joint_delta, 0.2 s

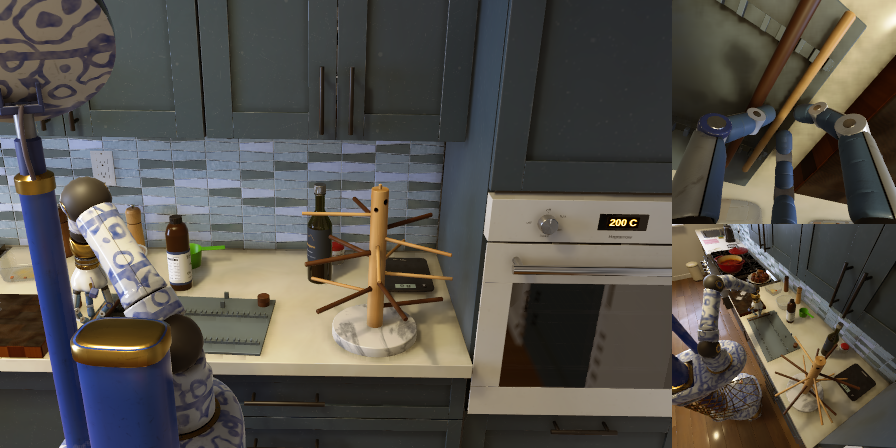R joints -59 40 -26 92 24 51 -67, 442 349 32, 0 6 -100, -1 100 6, 23, tips 0 -18 146, 17 10 147, -17 10 147. Torso joints 575. Base. Camera -969 -372 906, 92 5 -38, 6 -100 1

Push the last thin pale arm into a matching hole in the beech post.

R501501501503501494498493t500504500i496497500m504497500 B500500500
